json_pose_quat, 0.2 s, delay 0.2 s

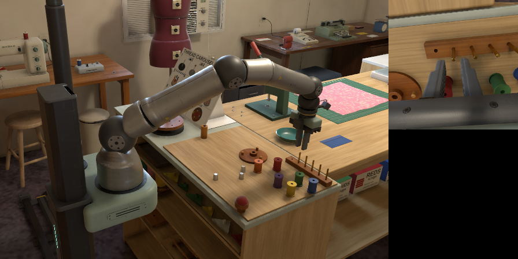R 689 -143 102, 0 1 -100, 0 -100 -1, 20. Base. Camera -342 -1039 786, 48 76 -44, 85 -52 3
{"arm": {"position": [0.689, -0.143, 0.102], "rotation": [0.003, -1.000, -0.001, 0.000], "gripper": 0.020}, "base": [0.000, 0.000, 0.000]}

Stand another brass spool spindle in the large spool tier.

{"arm": {"position": [0.689, -0.143, 0.101], "rotation": [0.002, -1.000, -0.001, 0.000]}}
